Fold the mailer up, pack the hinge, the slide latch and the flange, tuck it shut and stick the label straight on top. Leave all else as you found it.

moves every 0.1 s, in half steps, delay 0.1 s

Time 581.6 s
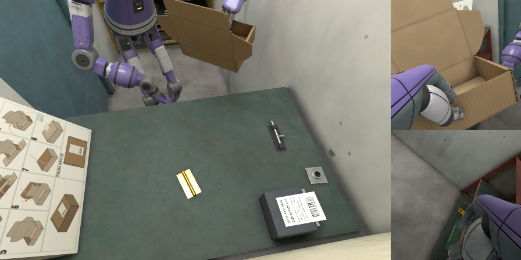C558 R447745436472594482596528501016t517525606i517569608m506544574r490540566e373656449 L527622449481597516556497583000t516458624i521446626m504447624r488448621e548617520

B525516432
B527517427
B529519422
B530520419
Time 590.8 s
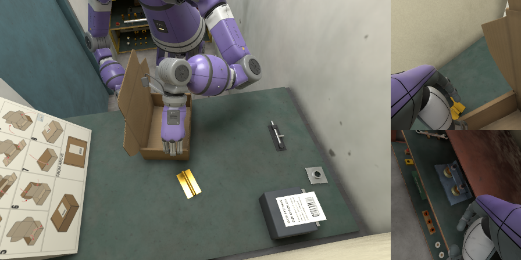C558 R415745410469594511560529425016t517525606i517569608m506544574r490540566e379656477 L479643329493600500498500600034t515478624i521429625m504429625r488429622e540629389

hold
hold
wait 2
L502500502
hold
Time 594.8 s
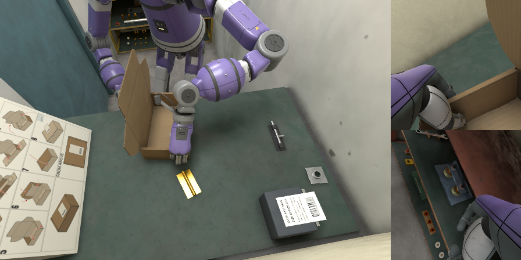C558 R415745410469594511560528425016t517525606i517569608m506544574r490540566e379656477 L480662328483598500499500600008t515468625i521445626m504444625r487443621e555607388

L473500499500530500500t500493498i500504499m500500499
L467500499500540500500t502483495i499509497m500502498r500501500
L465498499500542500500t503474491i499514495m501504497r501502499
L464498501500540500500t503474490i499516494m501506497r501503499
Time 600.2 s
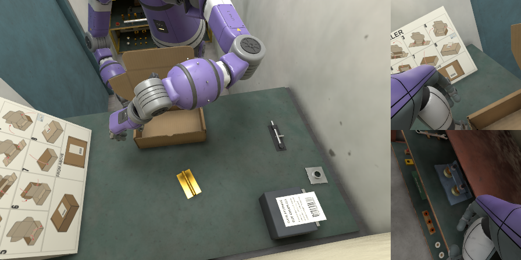C558 R415745411469594511560528425016t517525606i517569608m506544574r490540566e379656477 L448638339498598517599500512033t515478625i521429625m503429626r487428621e533600372

hold
Lt500504501i499495502m501503497r500501500
Lt500514501i498483502m501517486r501512495
Lt500526500i496474500m502525469r501526478
Lt500529498i495473497m502523460r502529458
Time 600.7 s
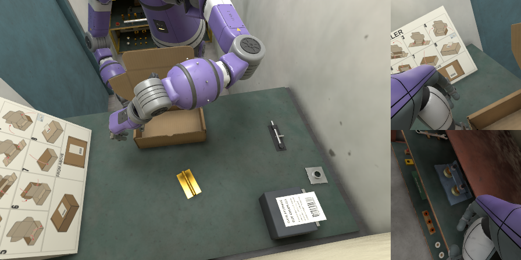C558 R415745410469594511560528425016t517525606i517569608m506544574r490540566e379656477 L448638339498598517599500512046t515490626i519413627m504446611r487442614e533600372

Lt500522497i496482496m502510468r503518455
Lm501502480r501505472
Lm500500491r500502489
Lm500500495r500500494
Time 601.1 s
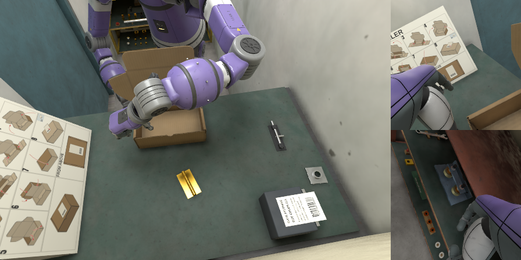C558 R415745410469594511560528425016t517525606i517569608m506544574r490540566e379656477 L448638339498598517599500512071t515512623i515395623m506456576r490460571e533600372

Li500499500
hold
Lr500500499
hold
hold
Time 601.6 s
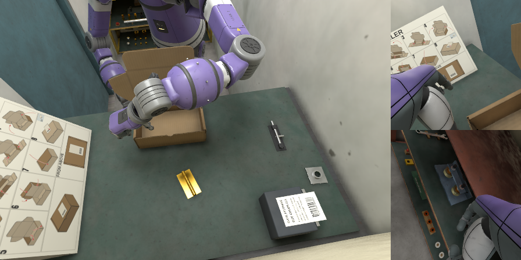C558 R415745410469594511560528425016t517525606i517569608m506544574r490540566e379656477 L448638339498598517599500512072t515512623i515394623m506456574r490460566e533600372

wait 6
L534498479496492501500t500490502i500512502
L571496459494484499500t500484502i500517500
L593498446491480498500t500485499i500516497
L590504449491482498500t500489495i500512489e548488523
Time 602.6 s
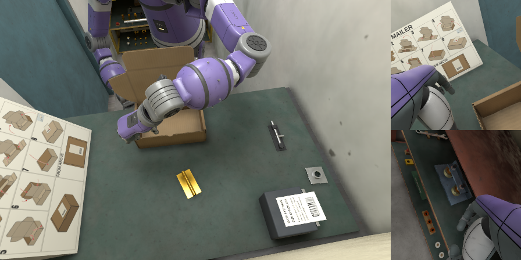C558 R415745410469594511560528425016t517525606i517569608m506544574r490540566e379656477 L459638332497599513598500521049t515498625i515411624m506456574r490460566e540599375

L588510449491482498500t500491488i501512484
L586516450491482498500t501489484i501511487
L586524452491482498500t501490487i501510493
L584534452493482497500t501489492i501509498
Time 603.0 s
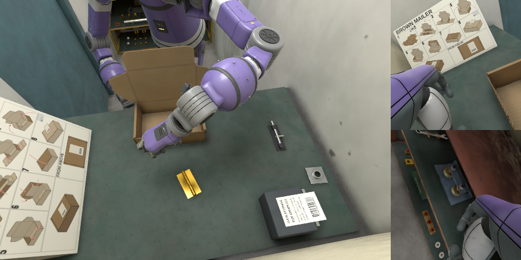C558 R415745411469594511560528425016t517525606i517569608m506544574r490540566e379656477 L477641321497600507594500533029t516485609i516425608m506456574r490460566e548598380

L582542453493482495500t501490498i501505500
L577550456493482495500t500498499
L573556457491482496500t500497499i501505498m500500498r500500498
L566558462493484497500t500500499i500501500m500500501r500501500e508510509
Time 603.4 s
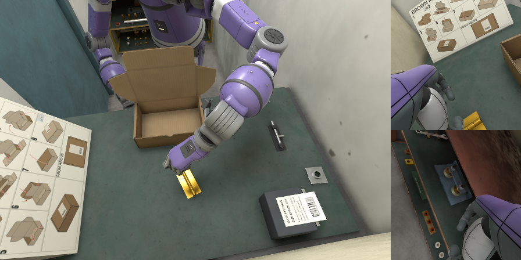C558 R415745410469594511560528425016t517525606i517569608m506544574r490540566e379656477 L493651311499600502589500545019t516478606i517431607m506456574r490460566e551601383

L542540477t501498500m500500501r500500501
Lt500498500i500502500m500500501r500500501
Lt501493498i501507497m500500497r500499498
Lt500499500i500501500m500500499r500500499
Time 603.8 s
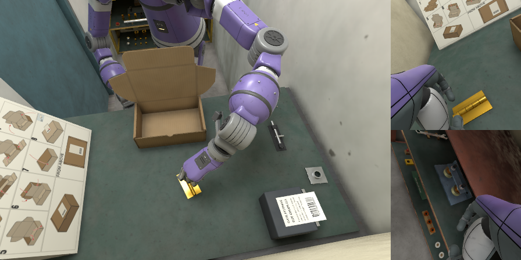C558 R415745410469594511560528425016t517525606i517569608m506544574r490540566e379656477 L498656308499600500588500548013t517474606i518435606m506457574r490460566e552602383

L498504498i499497501m500500501r500500501
L484530493500502500500i499495502m500500502
L469556490500504500500r500500501
L468570492
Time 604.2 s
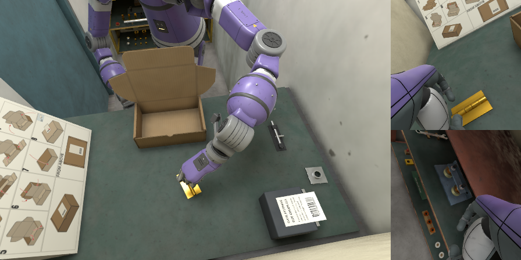C558 R415745411469594511560528425016t517525606i517569608m506544574r490540566e379656477 L495661307499600501588500547015t517475606i517432608m506457574r490460566e548604382

L478566494
L489556496
L496540499
L500522500
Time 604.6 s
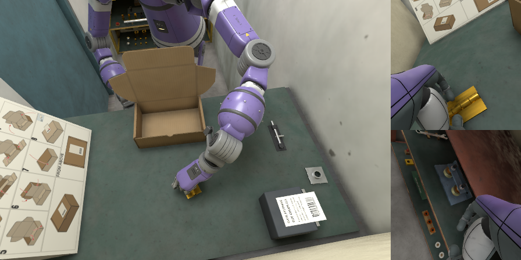C558 R415745410469594511560528425016t517525606i517569608m506544574r490540566e379656477 L492673306499600501589500546015t517475606i517432608m506457574r490460566e544610380

hold
L502504500500502498500
hold
hold
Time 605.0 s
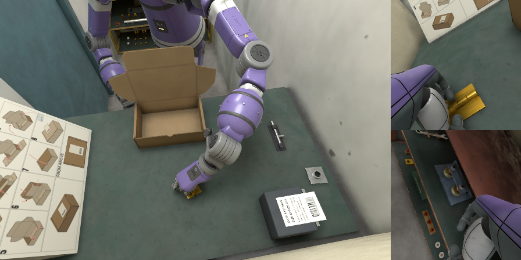C558 R415745411469594511560528425016t517525606i517569608m506544574r490540566e379656477 L492673306500600500589500546015t517475606i517432607m506457574r490460566e543610380

L502502502500500500500
L502504502t500500501
Lt500498500i500502501
Lt500495500i500504501
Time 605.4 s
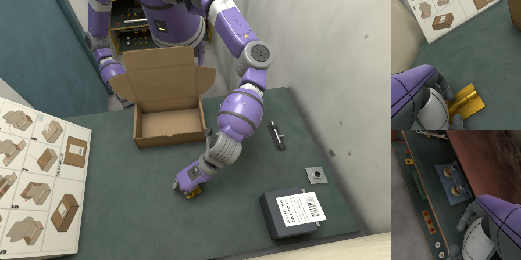C558 R415745411469594511560528425016t517525606i517569608m506544574r490540566e379656477 L492673306499600500589501546015t517474606i517432607m506457574r490460566e544610381

L500506500
Li500504500
Li500504501
Lt500499501i500504501
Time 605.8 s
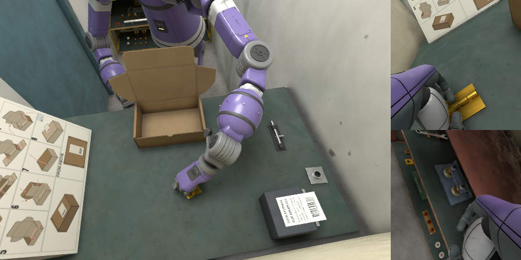C558 R415745411469594511560528425016t517525606i517569608m506544574r490540566e379656477 L492673306499600500589501546008t517470606i518437607m506457574r490460566e543610380

Lt500498501i500504501
Lt500497501i500504501
Lt501496500i501504500
L502506502i500499500
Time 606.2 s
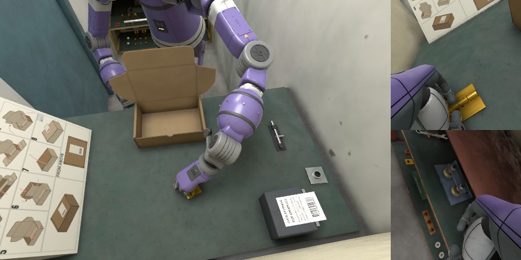C558 R415745411469594511560528425016t517525606i517569608m506544574r490540566e379656477 L492673306499600500589501546003t517467607i518440608m506457574r490460566e543610380

Lt501497500i500499500
Lt500497500
hold
Lt500498500
Lt500498500
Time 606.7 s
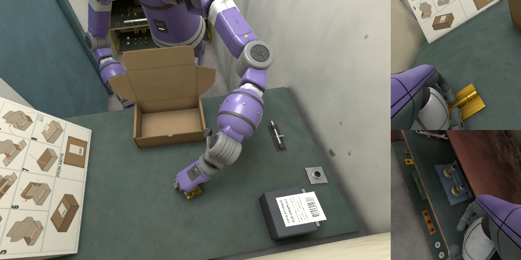C558 R415745411469594511560528425016t517525606i517569608m506544574r490540566e379656477 L492673306499600500589501546000t518463606i518440607m506457574r490460566e543610381

hold
Lt500501500i500501500
Lt501497497i501505498m500500497r500500498
Lt501493495i501509496r500500497
Lt501492495i502509496m500500497r500500497
Lm500500497r500500497
Lt501491495i502509496m500500497r500500497
Lm500500497r500500497
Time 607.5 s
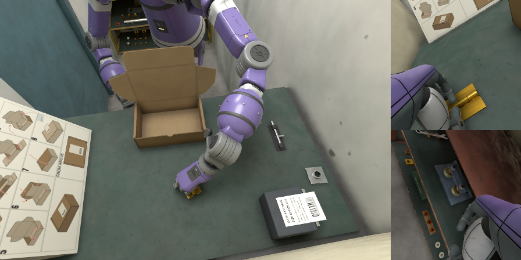C558 R415745410469594511560528425016t517525606i517569608m506544574r490540566e379656477 L492673306499600500589501546000t518463605i519440607m506456569r490460562e543610380

Lm500500497r500500497
hold
L500500500500500500500m500500497r500499497
L500494502
L500488502m500500497r500499498
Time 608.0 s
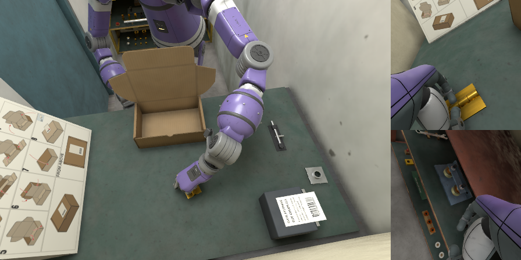C558 R415745411469594511560528425016t517525606i517569608m506544574r490540566e379656477 L492673306499600500589501546000t518463605i519440607m506456566r490459558e544610381

L500474502
L499456504500502498500i501510495m500499498r500499499
L486430519502512500500
L469412539502524500500
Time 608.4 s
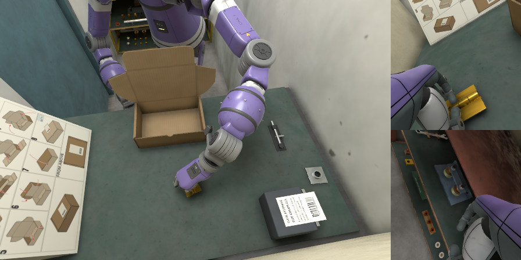C558 R415745410469594511560528425016t517525606i517569608m506544574r490540566e379656477 L492667307500600500589500545000t518463606i519441607m506456563r490458556e546607381

L458404555500530500500
L452412565500534500500
L448426576500538502500e513472502
L441442583500540502500
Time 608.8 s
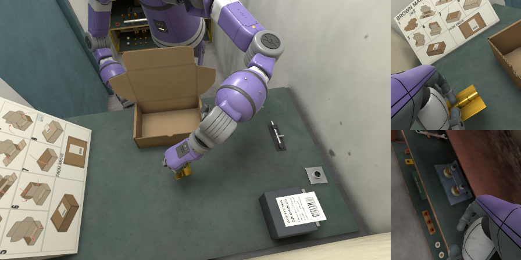C558 R415745410469594511560528425016t517525606i517569608m506544574r490540566e379656477 L483649318500600499597500524000t518463606i519441608m506455563r490458556e550601382

L439460592500542500500
L435476599500542500500
L433490603500542502500
L435500603500540502500
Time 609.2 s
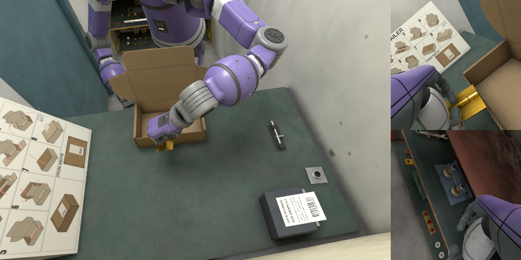C558 R415745410469594511560529425016t517525606i517569608m506544574r490540566e379656477 L471642337500600498600500496000t518463606i519441608m506455563r490458556e550600382

L442514598500534502500
L449524588500528502500e489510494
L468520555502518502500
hold
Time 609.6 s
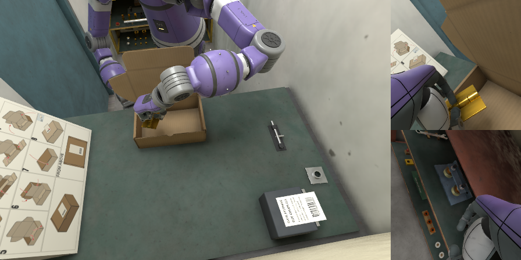C558 R415745411469594511560528425016t517525606i517569608m506544574r490540566e379656477 L460645356498600498596501474000t518463606i519441608m506455563r490458556e548602381

hold
L500500500
L500508502
L500546508
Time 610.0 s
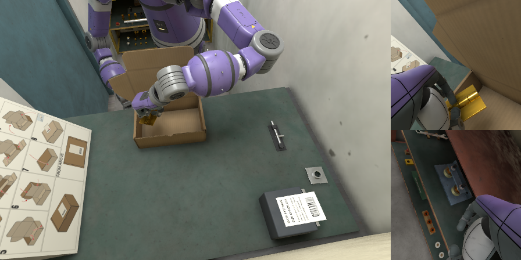C558 R415745410469594511560528425016t517525606i517569608m506544574r490540566e379656477 L460645357498600499596502472000t518463606i519441608m506455563r490458556e548603381

L498588513
L498612511
L499608504
L500586502
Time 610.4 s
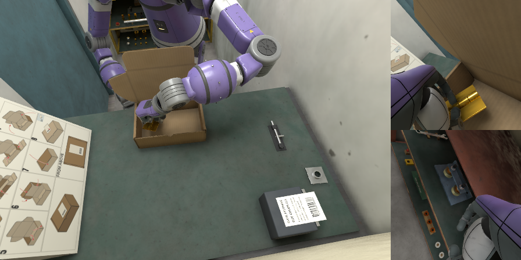C558 R415745410469594511560528425016t517525606i517569608m506544574r490540566e379656477 L460663359498600500596502472000t518463606i519441608m506455563r490458556e548611383

L500554500e495516503
L500528500
hold
hold
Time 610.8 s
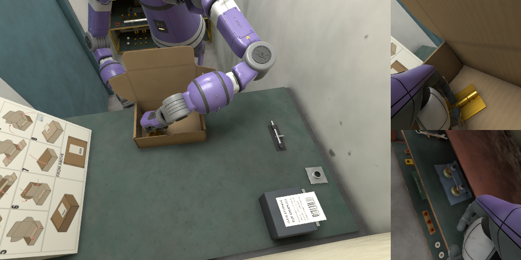C558 R415745410469594511560528425016t517525606i517569608m506544574r490540566e379656477 L459673359498600499596502472000t518463606i519441607m506455563r490458556e547613384

L500500500
L500500500500500500500
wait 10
Lt500492497i501508496r500499500
L500502500t500497499i500503499
L502504500500500498500t500501500i500499500r500501500
Lr500501500
Lt500503500i500498500
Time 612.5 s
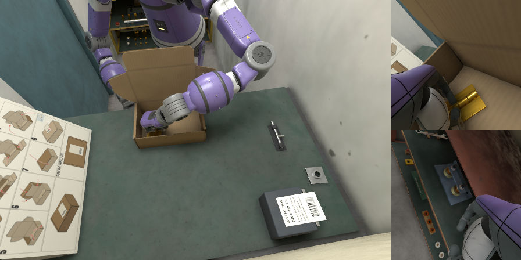C558 R415745411469594511560528425016t517525606i517569608m506544574r490540566e379656477 L459673359498600499596502472001t518464606i518441607m506455563r490458556e547613384

Lt500504501i500497500
Lt500507502i499494501m500500501r500500501
Lt500511502i499490501m500501506r500501505
Lt499512502i498490501m500502507r500502506
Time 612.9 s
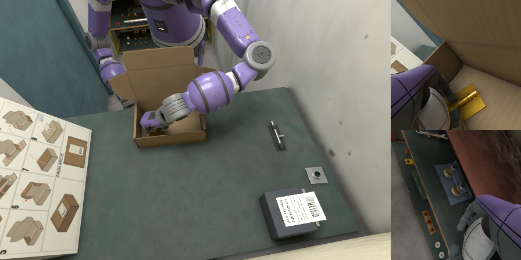C558 R415745411469594511560528425016t517525606i517569608m506544574r490540566e379656477 L459673359498600499596502472008t518469606i518435607m506456564r490458558e547613384

Lt499511502i498491501m500501507r500502506
Lt499508501m500500506r500501505
Lt500503501i500498501m500499505r500500504
Lt500498499i500503499m500499502
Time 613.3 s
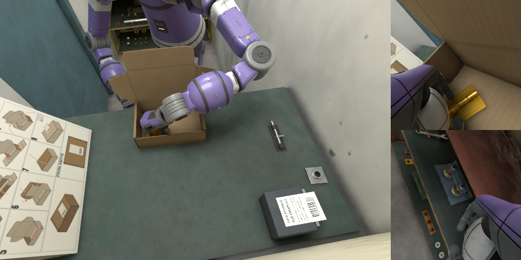C558 R415745411469594511560528425016t517525606i517569608m506544574r490540566e379656477 L459673359498600499596501472021t517478606i517428607m506457573r490460565e547613384

Lt500492498i501508498m500500498r500499498
L500500500t501487496i502511496r500500497
L500474500m500500497r500500497
L500440500t501493499i501505499m500500497r500500497
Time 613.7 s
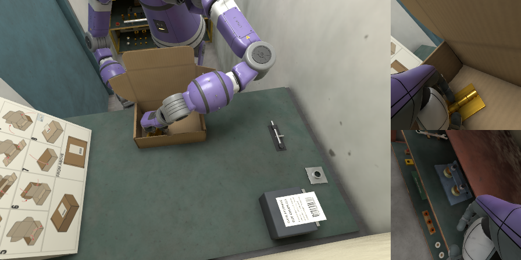C558 R415745410469594511560528425016t517525606i517569608m506544574r490540566e379656477 L460671359498600499596501472005t518467603i518438604m507457571r490460563e547612384

L500420500t500507503i499494504m500500502r500500503
L500420502500500500500m500500502
L500418500m500500504
L500424500
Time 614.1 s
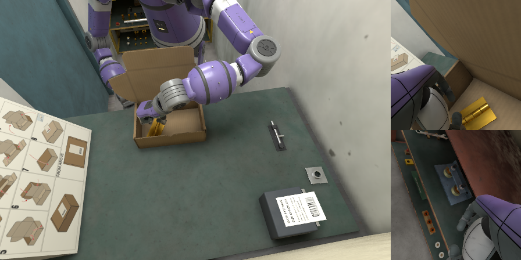C558 R415745410469594511560528425016t517525606i517569608m506544574r490540566e379656477 L460655359498600499596501472014t518473606i518432608m507457572r490460566e549606383

L500448500
hold
hold
hold
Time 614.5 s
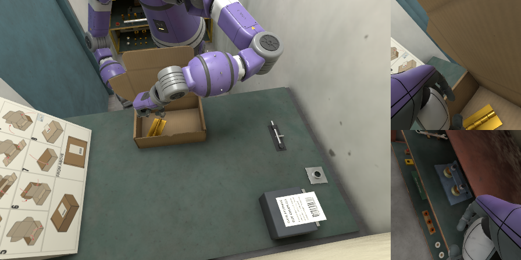C558 R415745410469594511560528425016t517525606i517569608m506544574r490540566e379656477 L460648359498600499596501472015t518474606i517432608m507457574r490460566e549604382

L542496497502496498500e530482518
L589490494505492495500
L617486492507490493500
L613488495507492494500
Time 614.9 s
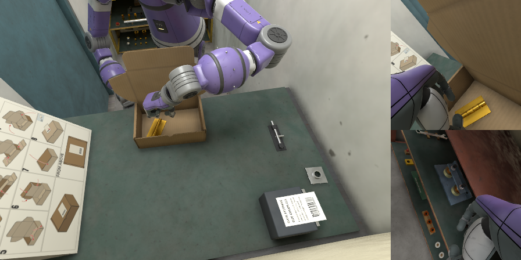C558 R415745410469594511560528425016t517525606i517569608m506544574r490540566e379656477 L474646358501600501597499476015t518474606i517432608m507457574r490460566e558600388

L613490493507492493500
L613492493509492492500
L615494495509492492500
L613496493507490494500
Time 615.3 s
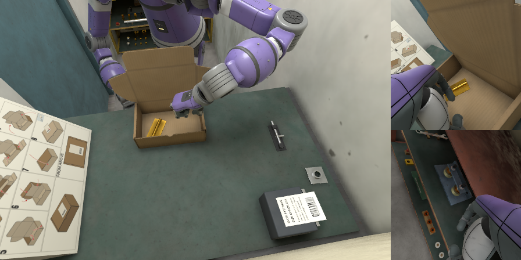C558 R415745410469594511560528425016t517525606i517569608m506544574r490540566e379656477 L498645357505600507598496482015t518474606i517432608m507457574r490460566e568594399

L613498493507490493500
L613502493509492492500
L611504494509492494500
L613508493509492494500
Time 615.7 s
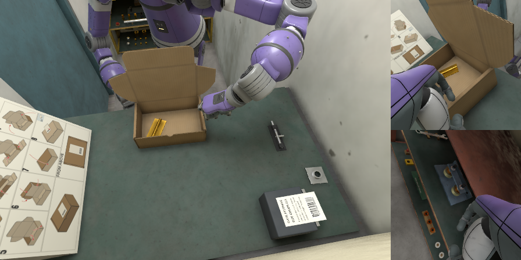C558 R415745410469594511560528425016t517525606i517569608m506544574r490540566e379656477 L521645356509599512599493488015t518474606i517432608m507457574r490460566e574589408

L613510493507492493500
L611514494507492493500
L613518493509492494500
L613522493509492494500
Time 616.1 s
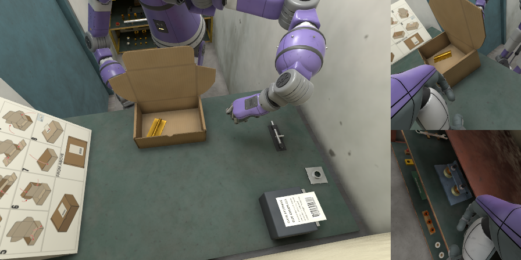C558 R415745411469594511560528425016t517525606i517569608m506544574r490540566e379656477 L544647354511598518599490494015t518474606i517432608m507457574r490460566e576588411

L611524492507492493500
L601526494507492493500
L563518497
hold
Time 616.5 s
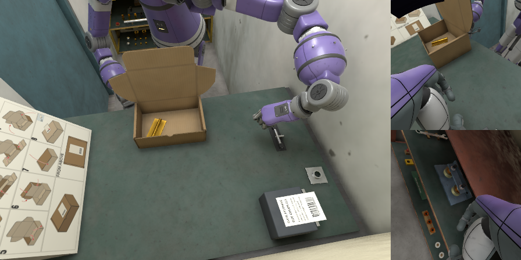C558 R415745410469594511560528425016t517525606i517569608m506544574r490540566e379656477 L564652353513596523599487498015t518474606i517432608m507457574r490460566e575590409

L502502500
hold
L506502499
L542514496504496497500
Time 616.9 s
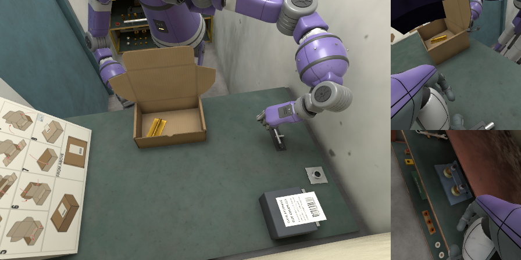C558 R415745411469594511560528425016t517525606i517569608m506544574r490540566e379656477 L564652353514596523599486498015t518474606i517432608m507457574r490460566e574590408

L576526493505494497500
L562524495
L526510499
L502500502502500498500
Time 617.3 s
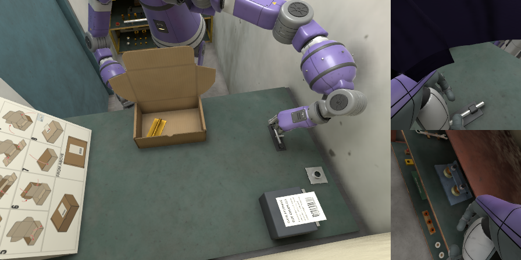C558 R415745410469594511560529425016t517525606i517569608m506544574r490540566e379656477 L575656352514596526599485501015t518474606i517432608m507457574r490460566e572594404

hold
hold
L496532499497494507500
L490562502497490513500
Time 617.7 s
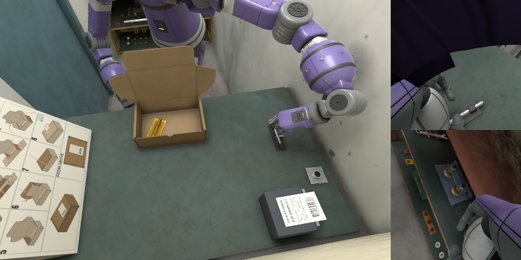C558 R415745410469594511560528425016t517525606i517569608m506544574r490540566e379656477 L575657352513596526599486502015t518474606i517432608m507457574r490460566e571595404

L491574504496490511500
L492566502497492507500
L496550501499496504500
L498540500
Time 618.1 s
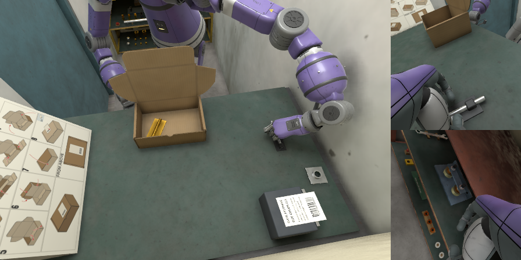C558 R415745410469594511560528425016t517525606i517569608m506544574r490540566e379656477 L573671353505597525599492508015t518474606i517432608m507457574r490460566e569600402

L500522498
hold
L502502500500500498500i499499501
hold
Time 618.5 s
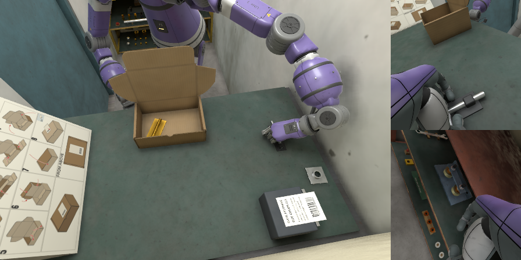C558 R415745411469594511560528425016t517525606i517569608m506544574r490540566e379656477 L572673353505597525599493508014t518474606i518433607m507457574r490460566e568602401

hold
Li499498502
L500504500
Lt500497500i500501501
Lt500495500i500504501
hold
Lt500497500i500504501
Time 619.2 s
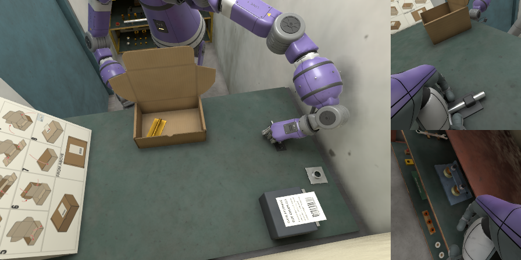C558 R415745411469594511560528425016t517525606i517569608m506544574r490540566e379656477 L572673352505597525599493508010t518471606i518435607m507457574r490460566e568602401

L504504501t500498500i500504501
Lt500498500
Lt500498500i500504501
Lt500497500i500504501
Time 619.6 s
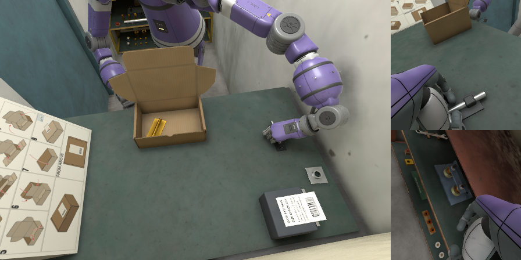C558 R415745411469594511560528425016t517525606i517569608m506544574r490540566e379656477 L572673352505597525599493508005t518468606i518439607m507457574r490460566e568602401

Lt500497500
Lt500502500i500504501
Li500504501
hold
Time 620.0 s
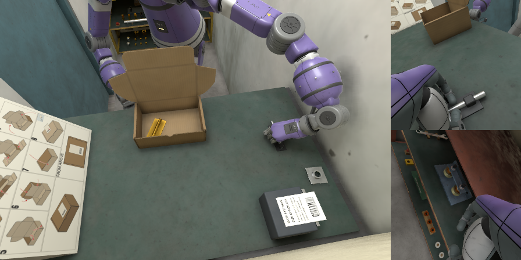C558 R415745411469594511560528425016t517525606i517569608m506544574r490540566e379656477 L572673352505597525599493508002t518467606i519443607m507457574r490460566e568602401

Lt500498499i500501500
Lt501492497i501504498m500500498r500500498
Lt501487494i502508495m500500497r500500497
L502504502t501488494i502510494m500500497
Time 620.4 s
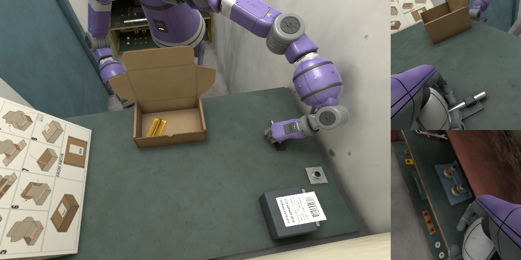C558 R415745411469594511560528425016t517525606i517569608m506544574r490540566e379656477 L572673352505597525599493508000t518465605i519445606m507457573r490460565e568602401

Lt501488494i502512494m500500497r500500497
Lm500500497r500500497
Lm500500497
L502506502m500500497r500500497
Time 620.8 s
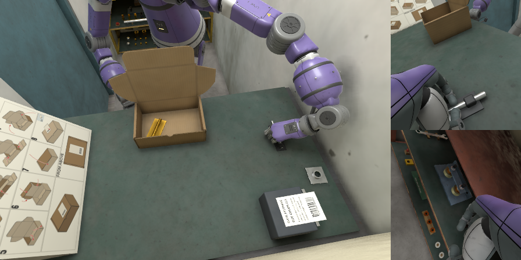C558 R415745411469594511560528425016t517525606i517569608m506544574r490540566e379656477 L572673352505597525599493508000t518464605i519445607m507457569r490460561e568602401

hold
Lm500500497r500499497
hold
L502500500500500500500
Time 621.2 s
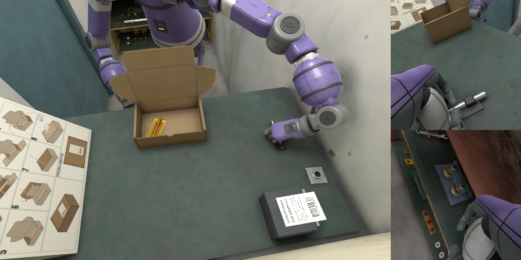C558 R415745411469594511560528425016t517525606i517569608m506544574r490540566e379656477 L572673352505597525599493508000t518464605i519445607m507456566r490459558e568602401

L502496500m500499498r500499499
L502488502
L500474502t501492496i502508494m500499498r500499499
L494458501t501494497i502507495m500499499r500499499
